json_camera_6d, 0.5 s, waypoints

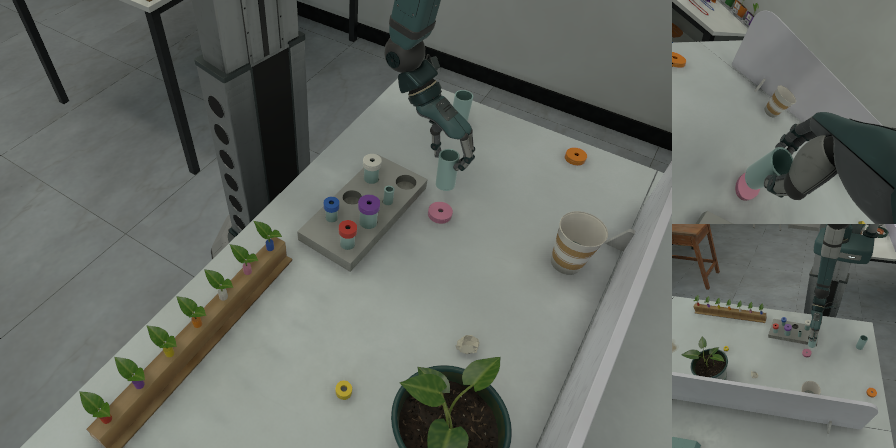R 233 -137 1147, 6 67 74, 73 48 -49, 36, tips 15 21 124, 24 71 125, 7 72 125. Base. Camera 938, 0 -65 -76
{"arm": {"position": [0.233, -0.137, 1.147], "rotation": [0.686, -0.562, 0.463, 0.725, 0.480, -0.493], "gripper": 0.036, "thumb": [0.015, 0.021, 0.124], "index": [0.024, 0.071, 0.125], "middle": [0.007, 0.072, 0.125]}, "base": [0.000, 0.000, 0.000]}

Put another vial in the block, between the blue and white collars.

{"arm": {"position": [0.059, -0.151, 1.146], "rotation": [0.892, -0.346, 0.290, 0.449, 0.612, -0.651], "gripper": 0.021, "thumb": [0.015, 0.031, 0.122], "index": [0.024, 0.067, 0.124], "middle": [0.007, 0.068, 0.123]}, "base": [0.000, 0.000, 0.000]}
